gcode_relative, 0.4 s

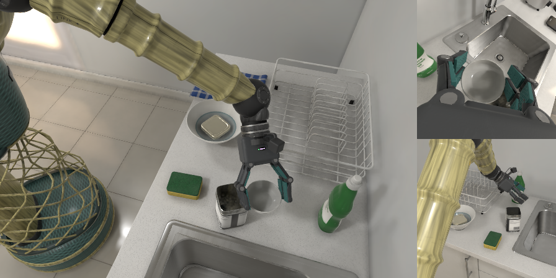R 685 -811 171, -21 -72 -66, -96 29 0, 83. Camera 427 -1031 782, 29 56 -78, 88 -47 -1

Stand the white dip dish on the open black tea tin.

G91 G1 X-41.8 Y46.4 Z-14.3 A0.0 B0.0 C0.0 S73.7
